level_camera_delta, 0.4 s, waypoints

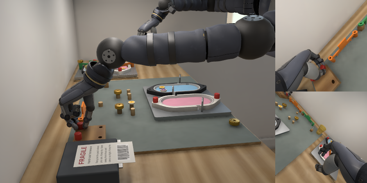R 41 214 1250, 0 100 0, -94 0 -35, 34, tips 15 22 124, 24 71 126, 6 71 125, -10 40 66, -22 39 60. L -163 309 629, 0 100 0, 99 0 -17, 8, tips 15 -35 124, 24 -58 125, 6 -57 126, -10 -40 60, -21 -39 55. Base. Camera 360, -1 33 94, 100 3 0

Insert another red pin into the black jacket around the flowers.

R500500500500500500499t500500500i500500500m500500500r500500500l500500499 L503464505500501500492t502478492i498509497m500512494r500499497l500499498 B500500500
